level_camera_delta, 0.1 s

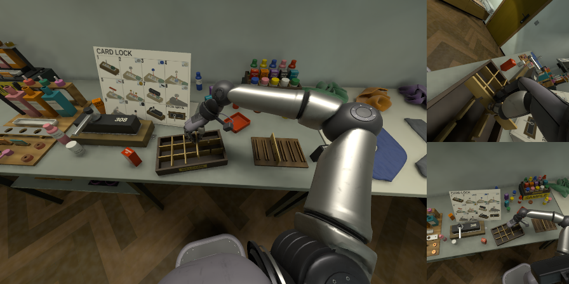R -63 413 334, 0 100 0, -98 0 -18, 0, tips 13 33 104, 18 43 105, 5 43 104, -8 32 49. Base. Head -13 52. Camera 492, 0 78 62, 100 0 0

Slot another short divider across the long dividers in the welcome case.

R499504500498498503500t504527486i498485493m499489493r500500500 B500500500
